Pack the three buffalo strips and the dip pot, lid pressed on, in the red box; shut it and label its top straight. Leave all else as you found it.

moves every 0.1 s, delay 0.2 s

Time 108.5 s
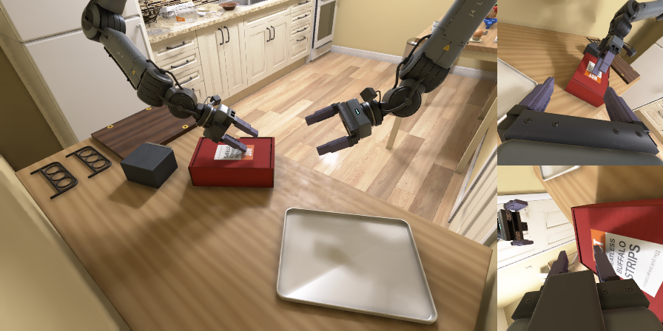C540 R494613411581559494441581498050e390541464 L532598394407537496486476596094e622497407

R500502500
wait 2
R495480499500501500511
R487460498
R472459496
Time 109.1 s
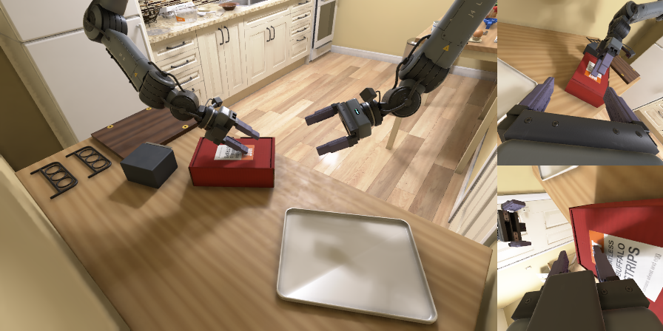C540 R494614411581559494441581498049e390541464 L532598394407537496486476596094e622497407

R461467495
R455474495e469475506
R452479495
R451481496
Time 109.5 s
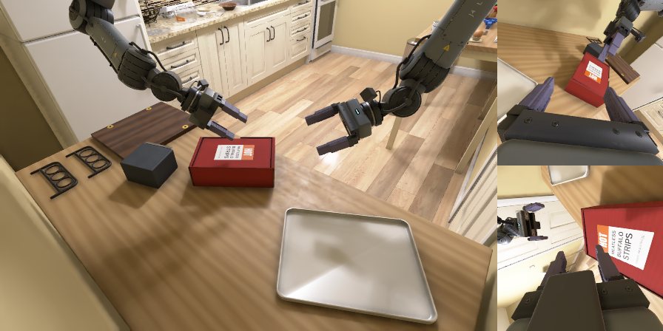C540 R480596409580559493441581498060e376531468 L532598394407537496486476596094e622497407

R455482496
R472489497
hold
R501500500
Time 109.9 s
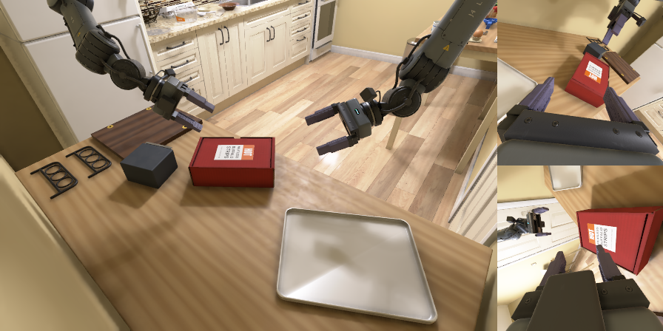C540 R460588407580559493441581498060e367522472 L532598394407537496486476596094e622497407

hold
hold
hold
hold
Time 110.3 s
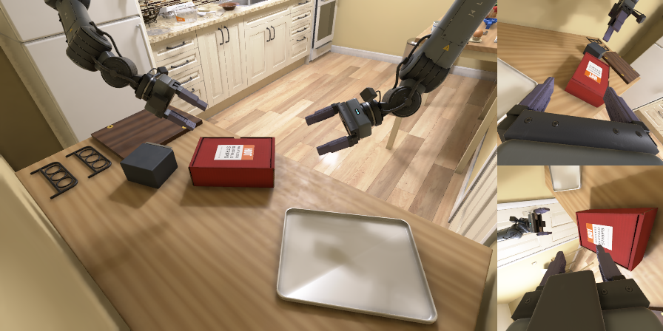C540 R460588407581559493441581498060e367522472 L532598394407537496486476596094e622497407

hold
hold
hold
hold
